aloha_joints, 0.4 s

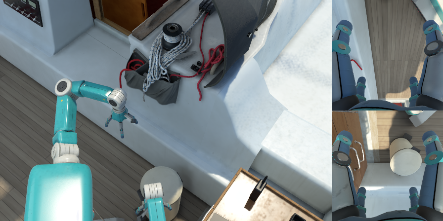R joints 104 25 -65 95 95 -98 2, 418 21 773, 0 0 -100, 0 100 0, 126, tips 0 -73 123, 72 0 123, 0 72 123, -72 0 123. L joints -21 96 58 124 -69 106 -54, 307 451 834, 0 0 -100, 0 -100 0, 126, tips 0 73 123, 73 0 123, 0 -73 123, -73 0 123. Torso joints 188. Camera 375 -470 2248, 9 56 -82, 99 -13 2
[-0.374, 1.680, 1.010, 2.162, -1.202, 1.851, -0.939, 1.00, 0.000, 0.073, 0.123, 0.073, 0.000, 0.123, 0.000, -0.073, 0.123, -0.073, 0.000, 0.123, 1.816, 0.439, -1.140, 1.660, 1.650, -1.707, 0.038, 1.00, 0.000, -0.073, 0.123, 0.072, 0.000, 0.123, 0.000, 0.072, 0.123, -0.072, 0.000, 0.123, 0.188]

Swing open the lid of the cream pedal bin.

[-0.206, 1.648, 0.869, 2.161, -1.224, 1.883, -0.929, 0.91, 0.000, 0.062, 0.123, 0.062, 0.000, 0.123, 0.000, -0.062, 0.123, -0.062, 0.000, 0.123, 1.816, 0.439, -1.140, 1.660, 1.650, -1.707, 0.038, 1.00, 0.000, -0.073, 0.123, 0.072, 0.000, 0.123, 0.000, 0.072, 0.123, -0.072, 0.000, 0.123, 0.187]
